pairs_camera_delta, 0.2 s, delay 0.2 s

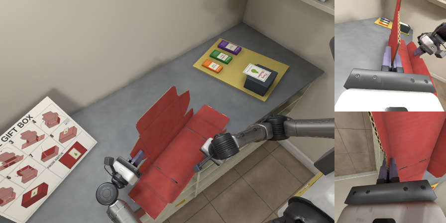R 168 180 856, -15 36 92, -76 -64 13, 3. L -105 161 783, 58 -71 41, 80 38 -47, 2. Base. Camera 880, -8 -55 -83

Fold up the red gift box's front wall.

R: position x=-11 y=-7 z=+7 rotation rx=-10.8 ry=+11.7 rz=-6.2 grip=-2 | L: position x=-6 y=+4 z=-2 rotation rx=-1.2 ry=+0.7 rz=-0.3 grip=+26 | base forward=+0 left=+0 turn_left=+0.0
